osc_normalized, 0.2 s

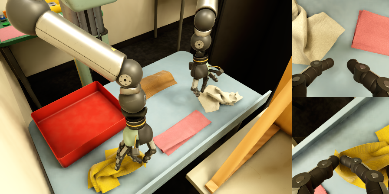R 706 -198 95, 26 -9 -96, -53 -84 -6, 0, tips 0 -11 146, 23 82 143, 0 6 148, -23 82 143. L 596 206 93, 21 0 -98, 17 -98 4, 20, tips 0 20 145, 23 -103 129, 0 -18 147, -23 -103 129. Base. Camera 984 -375 714, -58 41 -70, 60 80 -2

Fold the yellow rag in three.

[-0.028, 0.011, 0.157, 0.063, 0.006, -0.084, 1.00, 0.000, 0.000, 0.000, 0.000, 0.010, -0.010, 0.000, 0.000, 0.000, 0.000, 0.014, -0.006, 0.000, 0.000, 0.000, 0.000, 0.000, 0.000, 0.68, 0.000, 0.000, 0.000, 0.000, 0.000, 0.000, 0.000, 0.000, 0.000, 0.000, 0.000, 0.000, 0.000, 0.000, 0.000]
